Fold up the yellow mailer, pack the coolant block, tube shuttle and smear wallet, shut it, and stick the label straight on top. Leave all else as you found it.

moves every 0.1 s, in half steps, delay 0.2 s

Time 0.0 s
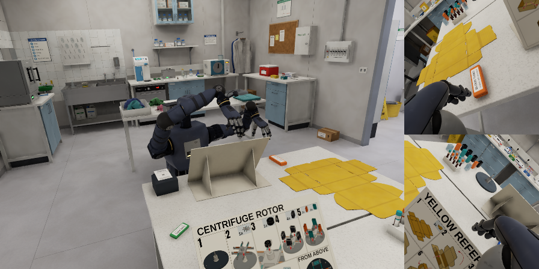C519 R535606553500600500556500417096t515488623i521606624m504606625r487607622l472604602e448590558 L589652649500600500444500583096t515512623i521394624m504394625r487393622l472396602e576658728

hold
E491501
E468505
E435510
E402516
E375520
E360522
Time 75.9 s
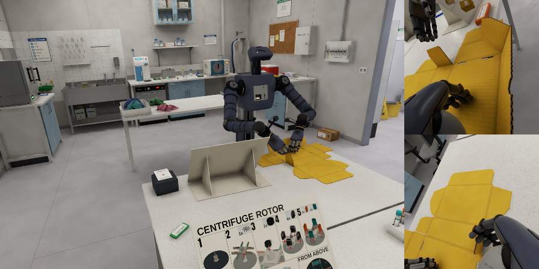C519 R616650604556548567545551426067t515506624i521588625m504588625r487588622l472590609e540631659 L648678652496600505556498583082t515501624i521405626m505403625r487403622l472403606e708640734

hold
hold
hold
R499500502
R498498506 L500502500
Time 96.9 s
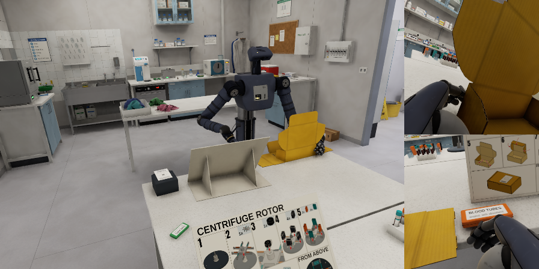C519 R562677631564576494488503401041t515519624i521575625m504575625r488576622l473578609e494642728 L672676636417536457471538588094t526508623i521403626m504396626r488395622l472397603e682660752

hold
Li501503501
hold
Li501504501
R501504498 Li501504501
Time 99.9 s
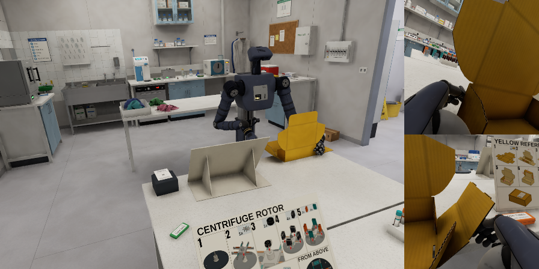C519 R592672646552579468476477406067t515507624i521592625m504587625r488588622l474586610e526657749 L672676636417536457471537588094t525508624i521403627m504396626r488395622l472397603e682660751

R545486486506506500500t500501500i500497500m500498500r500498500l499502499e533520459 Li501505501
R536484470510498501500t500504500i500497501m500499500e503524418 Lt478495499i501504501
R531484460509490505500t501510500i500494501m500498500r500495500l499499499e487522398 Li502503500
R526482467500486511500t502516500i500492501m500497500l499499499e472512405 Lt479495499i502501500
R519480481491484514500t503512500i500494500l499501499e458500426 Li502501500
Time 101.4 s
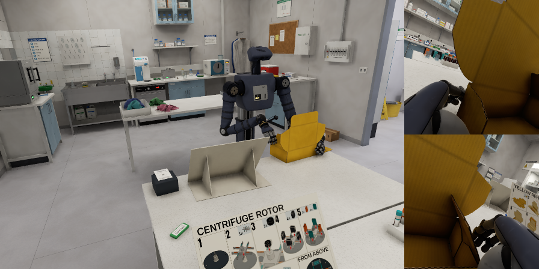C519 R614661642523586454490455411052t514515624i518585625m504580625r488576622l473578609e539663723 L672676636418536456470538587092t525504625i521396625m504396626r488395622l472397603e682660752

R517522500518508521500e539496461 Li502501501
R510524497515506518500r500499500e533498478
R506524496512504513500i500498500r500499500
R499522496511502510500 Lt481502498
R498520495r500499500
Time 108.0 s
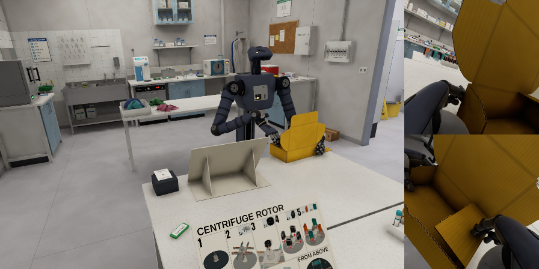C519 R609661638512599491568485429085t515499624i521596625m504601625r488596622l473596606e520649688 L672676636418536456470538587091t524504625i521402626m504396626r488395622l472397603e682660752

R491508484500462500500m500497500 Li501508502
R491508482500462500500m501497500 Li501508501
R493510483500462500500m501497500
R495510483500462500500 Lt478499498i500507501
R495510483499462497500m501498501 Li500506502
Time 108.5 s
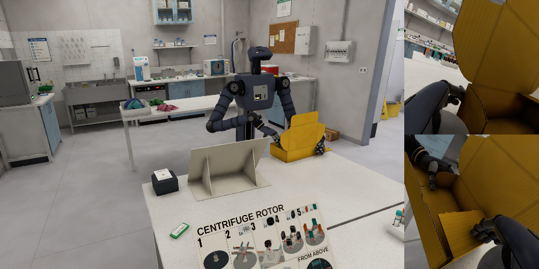C519 R607661634515599493588484456082t515499624i521595625m503597625r488596622l473596606e511641682 L672676636418536456470538587090t524504624i521403626m504396626r488395622l472397603e682660752

R498510482500464494500t500501500r500499500l500499500 Li500507502
R500512483501466490500t500506500i500497500m501498500 Li501508502
R502514484501466485500t500511501i500495501m500498500r500497500l500499501
R503514484501466484500t501517500i500491500m500495500 Li501508501
R505514485502466482500t500498500i500498500m500498501r500497500l500498501
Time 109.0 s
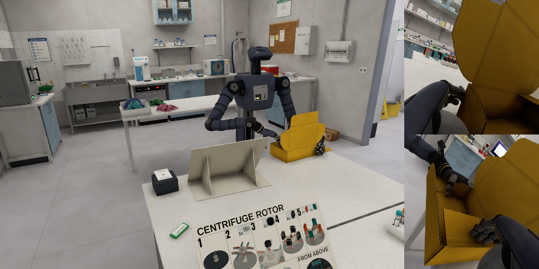C519 R606662630523597497596477487076t515502625i521594626m504593625r488595622l473595607e509636678 L672676636418536456470538587091t524505624i521401626m504396626r488395622l472397603e682660752

R507516486503468480500 Li501506501
R507518486503470478500t499493500i500501500m500499501r500497500l500497501 Li501505501
R510516489505474474500 Li500506502
R513516492506476470500t500502499i500498499m500497500r500497500l500497501
R515516493508478471500i500497499r500497500 Li500508501
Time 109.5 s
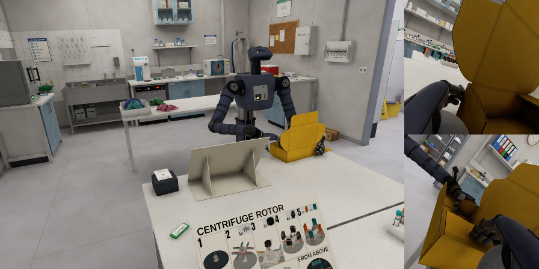C519 R609664627544589508588455515071t515504625i521590626m504590625r488590622l473592608e517639675 L672676636418536456470538587090t524504624i521402626m504396626r488395622l472397603e682660752

R515514495509478474500t500503500i500496500m501500500r500496500l500496501 Lt477499498i501510502
R514508496506484483500t500503500m500499500r500494500l500494501 Li501507501
R513502500503490492500t500507500i500497500m500498500
R508500501501494498500t500507500i500496500m500496500r500496500
Rt500506500i500495500m500496500r500496500l499497500 Li501505501
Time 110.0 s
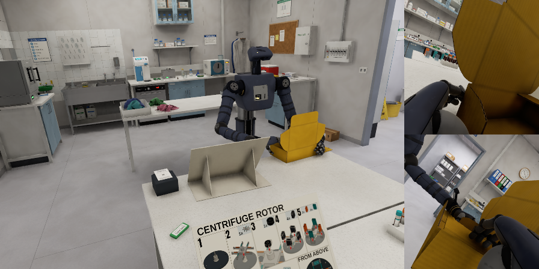C519 R613666627558579520575439525064t515508624i521586625m504588625r488584622l473585609e526642674 L672676636418536456470538587090t524504624i521403626m504396626r488395622l472397603e682660752

Rt500497500i501500500m500498500r500503500l499503500 Li501506501
hold
Li500507502
Li500506501
Ri500500501
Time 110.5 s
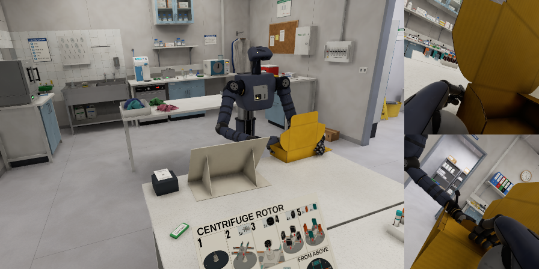C519 R613665627558579521574438527060t515510624i521585625m504586625r488585622l472587610e527642673 L672676636418536456470538588090t524504624i521402626m504396626r488395622l472397603e682660751

Rm500498500
R506502502498500506500t500504500i500498500m500499500r500494500l500494500 Li501507502
R511502510495498513500t501508500i500495500m500498500 Li501508502
R516504514493496519500 Li501507501
R517510512493496521500t500506500i500495500m500497500r500497500l500498499
R513514507491498525500t500505500i500495500m500497500r500497500l500497500 Li501506501
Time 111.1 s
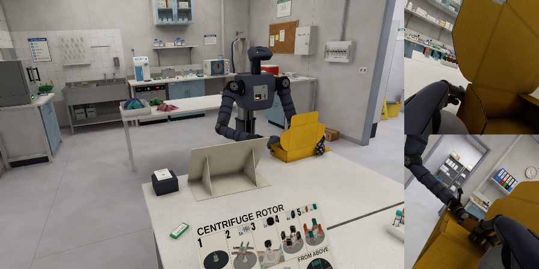C519 R615665629551584519578445529052t516516624i521582626m504584625r488580622l472581610e527641672 L672676636418536456470538587090t524505624i521404627m504396626r488395622l472397603e682660751

R508514503490500528500t500505500i500495500m500496500r500496500l500497500
R504516501489500530500t500505499i500496500m500496500l500497500
R504520499489500530500t500506499i500496500m500496500l500497500 Li500507502
R503522499491498531500i500495499l500497500
R503522499496498530500t501504500m500497500r500498499l500497500 Li500508501
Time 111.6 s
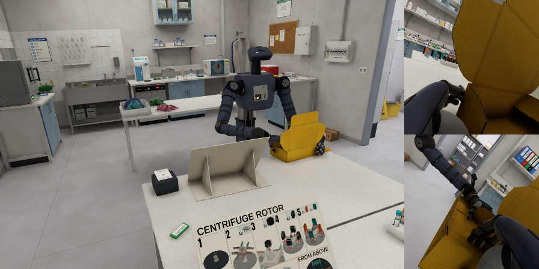C519 R616669630529595511589469534042t515521624i521577626m504579625r488576622l472577609e527637668 L672676636418536456470538588090t524504624i521403626m504396626r488395622l472397603e682660751

R503524497498498529500t501504500i500496500l500497500 Lt477499498
R503526497498500529500m500498500r500498500 Li501507501
R503524497498500529500t500504499i500496500m500497500l500498500 Li501505501
R503522497499500527500t500505499i500495500m500497500l500498500
R501516496502500520500t500506499i500495499m500497499r500497500l500498500 Li501506502
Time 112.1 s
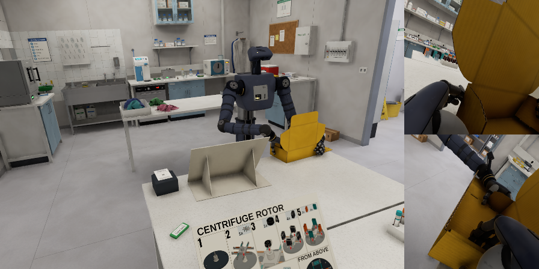C519 R615674630505599509593492536035t516524624i521574625m504576625r488574621l472573609e531634664 L672676636418536456470538588089t524504624i520404626m504396626r488395622l472397603e682660751

R499510496503500510500t500508499i500495499m500497499r500498500l500498500
R497504497506500500500t500509498i500495499m500497499l500498500 Lt476499498
R495500496508500490500t500509498i500495499m500497500r500498500l500498500 Li501510502
R494500494509500486500t501509498i500494499m500497500 Li501509502
R494498494507500486500t501510498i499492499m500496500r500497499l500499500 Li501508501
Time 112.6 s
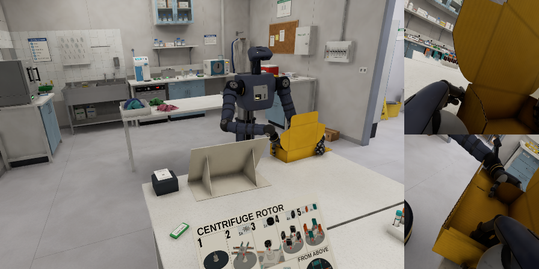C519 R614676630495599512593500536027t516529623i521570625m504572624r488572622l472570609e535633661 L672676635418536456470538587092t524505624i521400626m504396626r488395622l472397603e682660751

R494498494507500487500t500510498i499491499m500495499r500496499 Li501507501
R492498493506500489500t500511497i499489498m500494498 Li501506501
R492498493505500491500t500513496i500488497m500493498l500498500
R492498493505500491500t501513496i500487497m500493498 Lt478498498i501505501
R490498492505500493500t501514496m500492498r500497499 Li502504501
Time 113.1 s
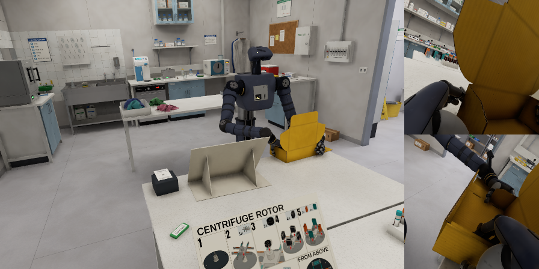C519 R613676629507598518592487536022t516532623i521569626m504570625r487571621l472569609e533634663 L672676635418536456469538587093t524506624i521400626m504396626r488395622l472397603e681660752

R488498492505500493500t501515495i499486496r500496499l500497500 Lt479498499
Rt500516495i499485496m500491498 Li501503501
Rt500516494i500484495m501491497 Lt478499498
Rt501516494i500484495m501492497r500497500l501496499 Lt479500498i500503501
R498498493t501517494m500492497
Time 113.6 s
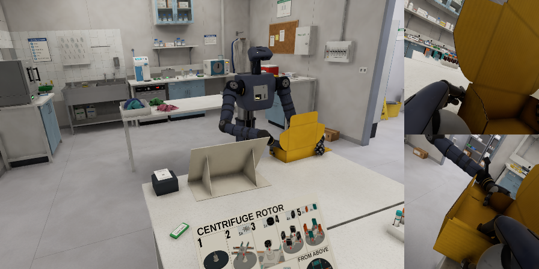C519 R612676629511597522591482536016t516536622i521566625m504567625r487568621l472567610e533635663 L672676636418536456470538587092t525504625i522398625m504396626r488395622l472397603e681660752

Rt501518494r500497500 Lt480501498
Rt501519493i499485495m500493498r501497499l500498500 Li500503501
Rt501520492i499484495m501492498 Lt481501499
Rt501520491r500498500l500498500
R501498496501502498500t501522490i500484494m500492497l500497500 Lt482501499
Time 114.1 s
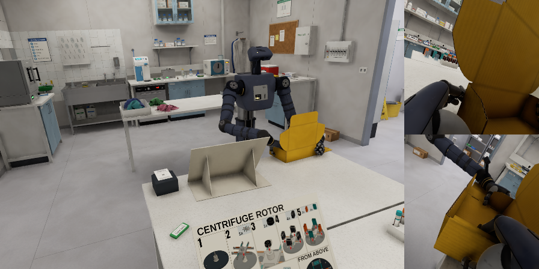C519 R612676629511597521592482536010t516538622i521563625m504564624r488565621l473565609e533635663 L671676636418536456470538587092t525504625i521397625m504396626r488395622l472397603e681660752

R499498496504502489500 Lt483502498i500503501
R498496495510502478500t501524489i499484494m500493497r500498500l500497500
R496496494510502476500t502526489r500497500
R496494494509502475500t502527487i499487495e493506508 Lt483502499
R496494494507504481500t502529486m500497499r500497499l500496499
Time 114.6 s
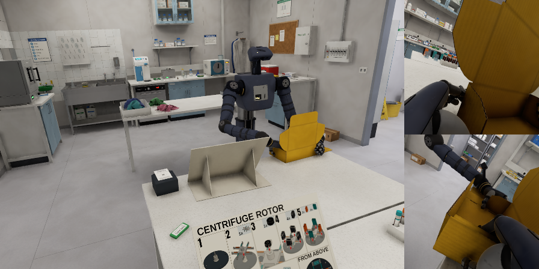C519 R612676629518595525589473536006t516537623i521558624m504559623r488563621l472564609e532636664 L671677636418536456471539587092t526503624i521396625m504396626r488395622l472397603e681660752

R498496495507506487500i500489496m500498500
R498496493r500498500l501496499 Lt482502499
Rl501497500 Li500502501
Rt501530486
Rr500498500l500497500 Lt481502499
R499498496504508495500
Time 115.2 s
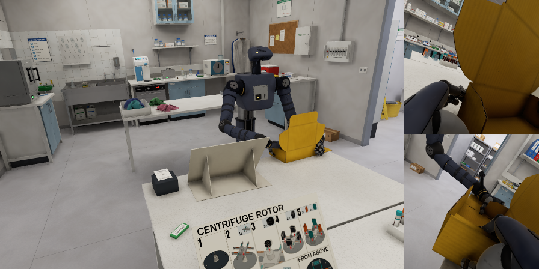C519 R611675629524593527587466537007t516536624i521558624m504558623r488558621l473565609e533636665 L671677635418536456471539587091t526502625i521397625m504396626r488395622l472397603e681660751

R499498496504508499500
R502498494502508511500r500498499 Li501502501
R506500496500506523500t501529486r500497499 Lt480502498
R508504496500504532500t501531486i499486495m500495498 Li501502501
R510506497500502536500
R509508499505500534500m501494498r501496499l500498500
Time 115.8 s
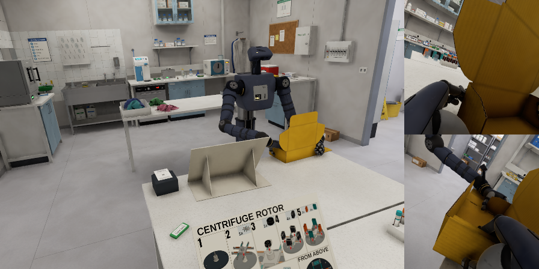C519 R611676628515596525590477536006t516537623i521558624m504559624r487558621l473563609e533634663 L671677636418536456471539587090t525501625i521396625m504396626r488395622l472397603e681660751

R509510499509500529500t502528487i499485494m501493498l500499500
R509514499514500522500t502528486
R506518496518500515500
R506522496524500510500 Lt480503499
R504526495526502511500t504531484i500485493r500497499 Lt480503498i502503501
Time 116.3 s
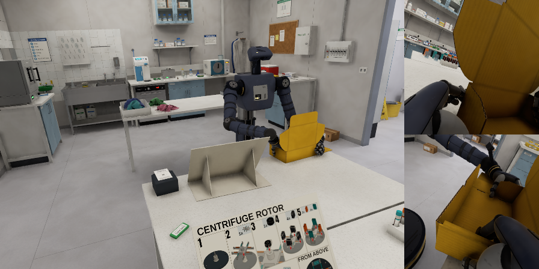C519 R612676628489595530593500536003t515538623i520556624m505557624r488558621l473561609e541629657 L671676636418536456470539587091t525502624i521396625m504396626r488395622l472397603e681660751

R504530495526502511500 Lt480503498
R501534496526504511500 Lt480503498
hold
R499534497 Li503504502
R499532497
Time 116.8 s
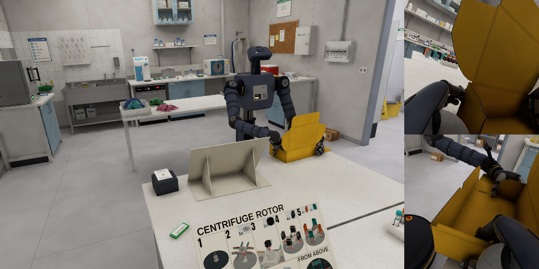C519 R612676628483590539592500539004t516536624i520554624m505555623r488556620l472561609e550627655 L671676636418536456470539587090t524501625i520395624m504396626r488395622l472397603e681660751

R499530497519508507500 Li504505502
R498526499509508503500
R497522501499506497500
R497516503488506492500 Li503506502
R498508506479506488500i500486494
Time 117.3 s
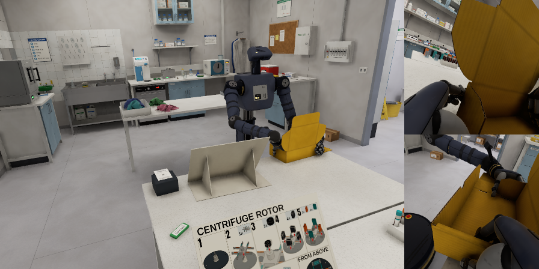C519 R612676628483592537592501538003t517536624i520555624m505556623r488556620l472561609e548627655 L671676636418536456470538587090t524500625i521394624m504396626r488395622l472397603e681660751

R499504508472504488500
R502500507470502488500e444510521 Li501505502
R502500505480500491500 Lt479503498
hold
Li500504501
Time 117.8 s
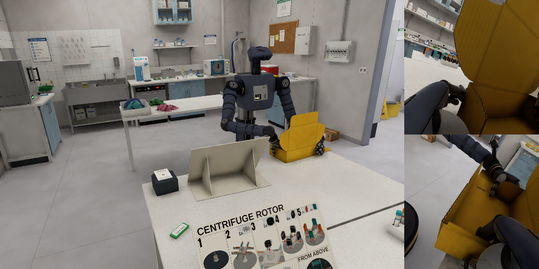C519 R612676628494599515593501536004t516538623i520556624m505557624r487558621l473561609e535631660 L671676636418536456470538587090t525501625i522396625m504396626r488395622l472397603e681660752

Rt504530485m500493496r501496499
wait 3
Li501503501
Lt478501498
hold
hold
Li501502501
hold
Rr500495498
Li500502501
hold
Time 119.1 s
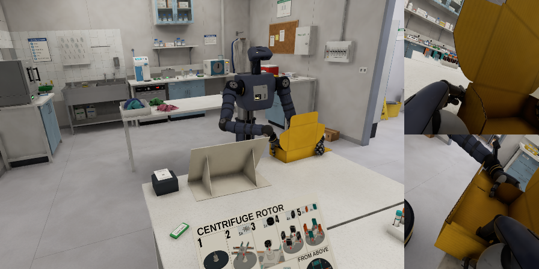C519 R612676629495599512593500537004t516538623i520556624m504557624r488558621l473561609e533631660 L671676636418536456470538587091t525502625i521396625m504396626r488395622l472397603e681660752

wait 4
Lt477502498i501503501
hold
Rt505530485 Lt477502497
hold
Rt504524489i501488495m500495497r500496498
Rt503519493i500491497m500496498r500497499 Lt478502498
Rt501509497i500496499m500498499r500498499
Rt499500500i499500500m500500501r500501500
Rt500499500i499502500m500502500r500502500l500502500
Rt500499499i499503500m500503500r500503500l500504500
Rt500499499i500503500m500503500r500503500l500502500 Lt479502498
Rt500500499i500501500m500501500 Li502503501
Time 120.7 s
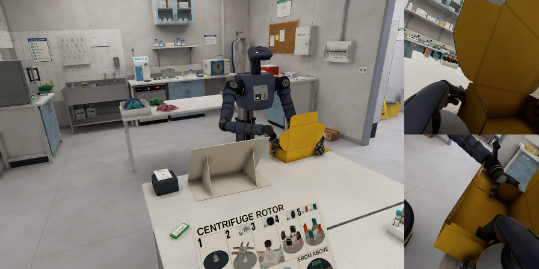C519 R612676629495599512593500537008t516534624i519558624m504558624r487559621l473562609e533631660 L671676636418536456470538587091t524502625i521396625m504396626r488395622l472397603e681660752

Rt500495500i501503500m500503500r500505500l500503500
R501500498t499495501i501502501r500503500l500502500
R501484498t499494501i501506501m500505501r500505500l500505500
R501462498t499498501i501503501m500503501r500502500l500502501 Li501503501
R502440488496502499500t499496500i501506500m500505501r500504500l500505501
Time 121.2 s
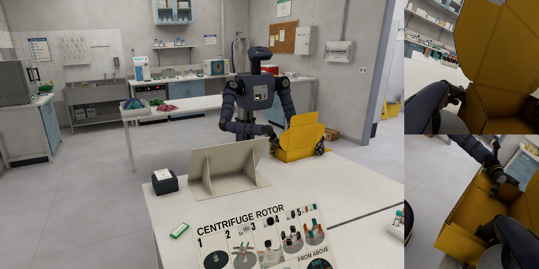C519 R612675629495599512593500536019t516529624i520563625m504564625r487565621l473566609e533631660 L671676636418536456470538587091t525502625i522396625m504396626r488395622l472397603e681660752

R503428473492502497500l500503500
R494430468492502497500t500498500i500503500 Li500502501
R481448474
R480478485
R489506490500500500500
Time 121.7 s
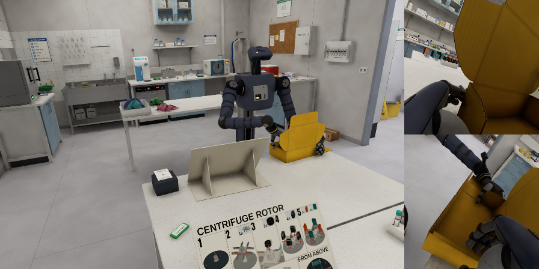C519 R610658623497600507594500535028t515525624i521569625m504568626r487569621l472571609e531625657 L671676636418536456470539587090t525502625i521396625m504396626r488395622l472397603e681660752

R496522494
R501528498
R501528498
hold
R495524496m499504503
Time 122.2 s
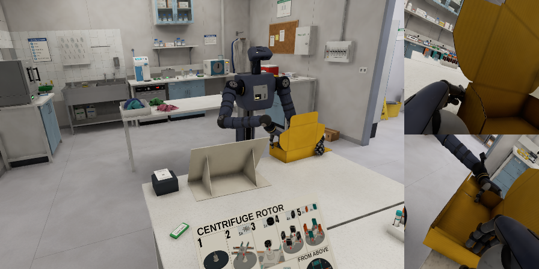C519 R610659623499600506594499535027t515525624i521568625m504566623r487569621l472571609e530625657 L671676636418536456470539587090t524501625i521396625m504396626r488395622l472397603e681660751

Rm499504504
Rm499505504
Rm500505505
Rm500506505
Ri500501500m500507505
Rm499508505 L498516499t479504497m500499500
R495534496m499508506 L499510497501502496500i502502501r500499500l500499499
R495542496m499509506 L498502493504500499500i502503501l500499500
R495548496m499510506 L503482491508500501500t480505498i502501501m500498500r500498500l500498499e527492507
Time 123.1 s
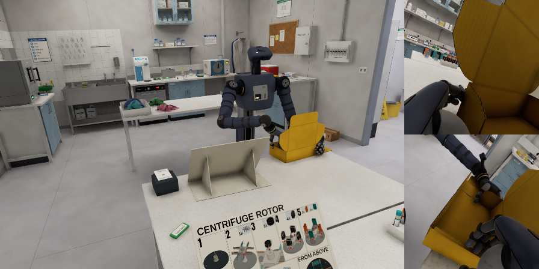C519 R610659623500600506594498535027t515525624i521569625m504565623r487569621l472571609e530626657 L671676636417536457470538588090t523501625i521395625m504395626r488395622l472397603e682660751

R494552494m499512507 L511464493511498500500t482504497
R492552493m499514508 L537462504510498497500t489502498i501499500
R489548494 L561472515508498496500i499498499
R491542495m498519510 L572484519506500496500t500501500
R491536495m498521510 L565492521506500496500t503498501i499500500m500503500r500503500l500502501
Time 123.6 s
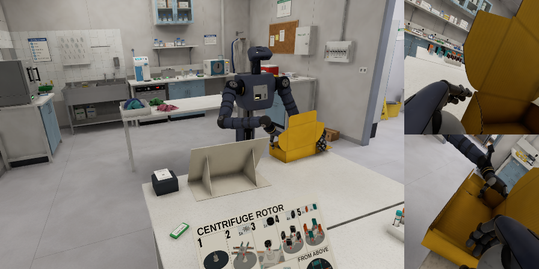C519 R610660623501600505593497535024t515525624i521569625m504559620r487569621l472571609e530626658 L678668638419540458468530590096t503506622i522396625m504394626r488393622l472395602e692656756

R493518495m498522510 L542498525508500496500t504498501
R493498495m499523510 L519504530508500494500t509500502i500501500m500504500r500504500l500502501
R497484497m499523509 L508504532508500494500t509499502i500501500m500499500r500503500l500502501
R501476498t500498500i500502500m499520505r500503500l500503500 L506502536508500494500t506491503i500504501m500501500r500505500l500503502
R515476512501506503500m500506500 L506500536506500496500t503500500i500502500
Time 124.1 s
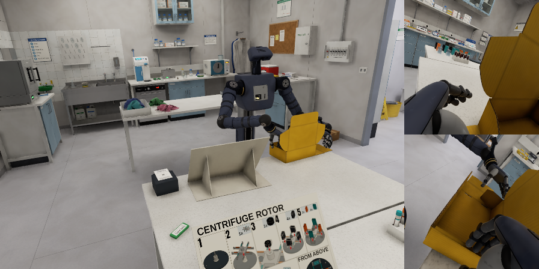C519 R609658622498600506594499535033t515525624i521569625m503577629r487569621l472571609e530625657 L688667646421546460469526592092t512505625i521399626m504397626r488398622l473398603e699653764

R526482522501512503500t500496500i500503500m501492496r500503500l500503500 L507500534504500495500t501491501i500506501m500504500r500504500l500504502
R531494526501516503500t500496500i500503500m501490496r500503500l500503500 L507502534504500495500t500504499i500501500r500503500l500501501
R533500522500516500500t500495500i500504500r500504500l500504500 L507502534504498495500t500501499i500502499m500504500r500505500l500503501
R533502520500516500500t500496500i500504500m500499499r500504500l500504500 L508500537504498495500t500502499m500504500l500503501
R533502522500516500500t500496500i500504500m500501499r500504500l500504500 L506500538504498495500t500499499i500502499m500504500r500505500l500505502
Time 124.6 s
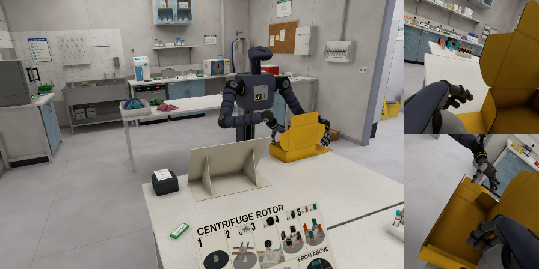C519 R614654626497600507596501526039t515521624i521573625m504576626r487573621l472575609e531625656 L690667655423551462470523592083t515500626i521403626m504400626r488403622l473402605e702650771

R533502522498516499500t500496500i500504500m500503499r500504500l500504500 L501502539502498494500t500498500i500505500m500504500
R529504519498514499500e506504502 L496502537502498494500t500497500i500506500m500505500r500505500l499502501
R528508516500514500500t500495500i500504500m500505500r500505500l500504500 L490502535504496495500t500496500i500506500m500505500
R526514516500514500500r500503500 L484504533504496495500i500505500m500505500r500505500l499502500
R522524516500512500500t500495500i500505500m500505500r500505500l500505500 L479504531505496493500t500497500i500504500m500505500
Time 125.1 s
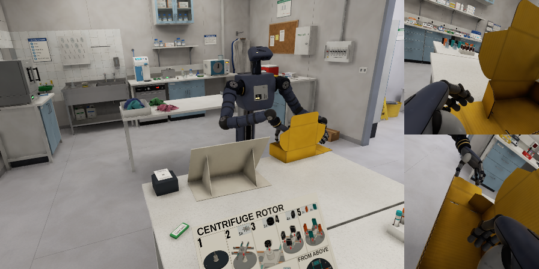C519 R623655632498600507599501511050t515514624i521579625m504579625r487580621l472582609e533627658 L690668666427557461468522592073t515498625i521411625m504408625r488411622l473410609e703646784

R518528515498512499500m500503500 L476502527506496494500t500497500i500506500m500505500r500505500l500504500
R514532513500514500500t500495500i500505500m500505500r500505500l500505500 L473502522506496494500t500497500i500504500m500505500
R513532511500514500500m500503500 L473504518505496493500t500493500i500505500m500505500r500505500l500505500
R512528508500514500500t500494500i500505500m500505500r500505500l501504499 L471504511505496493500t500497500m500505500e501494515
R513520507500516500500 L470502502506496494500t500494500i500505500m500505500r500505500l500504500e498500506
